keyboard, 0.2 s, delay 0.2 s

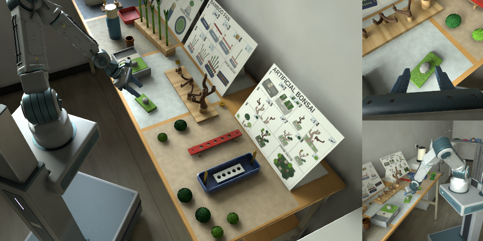R -186 1130 1111, 64 77 -6, -9 0 -100, 52. Base. Camera 1214, 1 77 64, 100 -1 0

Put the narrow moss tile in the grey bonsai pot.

-
